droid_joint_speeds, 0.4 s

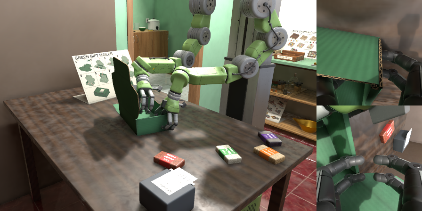R joints -16 4 29 65 66 -85 -46, 561 103 113, 22 72 -66, 4 67 74, 14, tips 18 -15 131, 18 15 131, -18 15 131, -18 -16 131. L joints -15 -34 64 60 24 -85 -45, 470 92 17, 30 -8 -95, -7 99 -10, 26, tips 18 21 131, 18 -21 131, -18 -21 130, -18 21 131. Torso joints 707. Base. Camera 1003 1071 544, -43 -83 -35, -89 45 2

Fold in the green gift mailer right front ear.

[0.03, -0.02, 0.06, 0.03, -0.01, -0.18, 0.04, 0.83, 0.000, -0.015, 0.000, 0.000, 0.014, -0.001, 0.000, 0.016, -0.002, 0.000, -0.015, -0.001, -0.01, 0.00, 0.00, 0.00, 0.00, 0.00, 0.01, 0.74, 0.000, 0.012, -0.001, 0.000, -0.015, 0.000, 0.000, -0.016, 0.003, 0.000, 0.011, 0.000, 0.000, 0.000, 0.000, 0.000]
